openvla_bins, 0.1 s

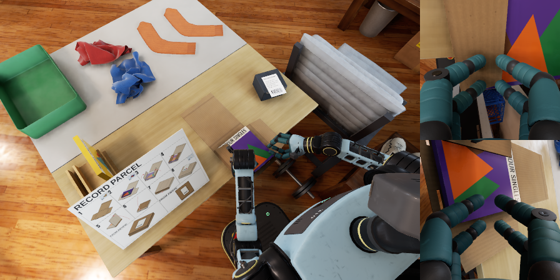R 260 28 981, -77 6 64, -34 -88 -33, 11, tips 19 -14 131, 19 13 131, -19 13 131, -19 -13 131. L 144 118 979, 16 25 96, 75 -66 5, 10, tips 19 14 131, 19 -12 131, -19 -12 131, -19 15 131. Base. Camera 1789, 1 -39 -92

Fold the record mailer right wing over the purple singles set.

134 129 129 116 127 136 27 128 128 128 128 128 128 128 128 128 128 128 128 128 128 128 128 128 128 43 128 128 128 128 128 128 128 128 128 128 128 128 128 128 128
